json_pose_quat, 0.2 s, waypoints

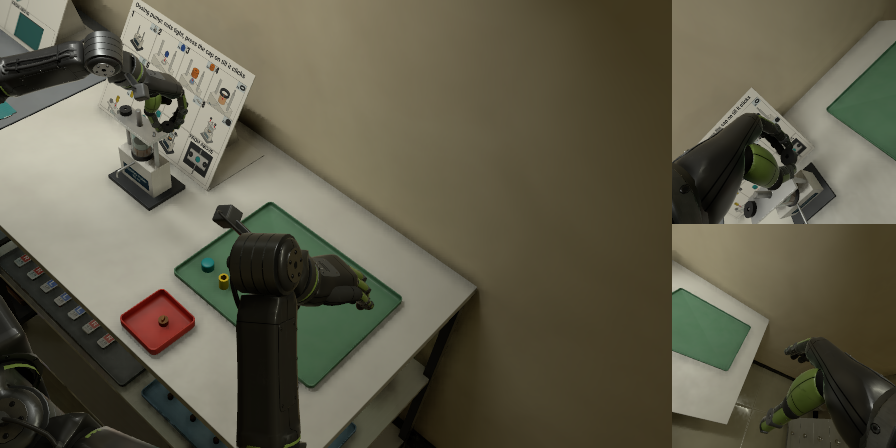R 418 -325 1227, 0 0 -100, 100 0 0, 96, tips 15 -12 123, 21 106 124, 4 106 125, -13 107 122, -28 104 102. L 562 307 1047, 0 -1 -100, -100 5 0, 19, tips 15 -29 124, 24 -62 125, 6 -63 125, -10 -42 56, -22 -41 51. Base. Camera 9 -709 2017, 50 46 -74, 75 -65 11
{"right": {"position": [0.418, -0.325, 1.227], "rotation": [0.001, -0.708, -0.707, 0.000], "gripper": 0.096, "thumb": [0.015, -0.012, 0.123], "index": [0.021, 0.106, 0.124], "middle": [0.004, 0.106, 0.125], "ring": [-0.013, 0.107, 0.122], "little": [-0.028, 0.104, 0.102]}, "left": {"position": [0.562, 0.307, 1.047], "rotation": [0.001, 0.689, -0.724, 0.003], "gripper": 0.019, "thumb": [0.015, -0.029, 0.124], "index": [0.024, -0.062, 0.125], "middle": [0.006, -0.063, 0.125], "ring": [-0.010, -0.042, 0.056], "little": [-0.022, -0.041, 0.051]}, "base": [0.000, 0.000, 0.000]}

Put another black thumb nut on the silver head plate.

{"left": {"position": [0.557, 0.348, 1.059], "rotation": [0.001, 0.696, -0.719, -0.002], "gripper": 0.004, "thumb": [0.017, -0.042, 0.120], "index": [0.023, -0.054, 0.123], "middle": [0.006, -0.057, 0.123], "ring": [-0.011, -0.042, 0.056], "little": [-0.021, -0.040, 0.052]}}
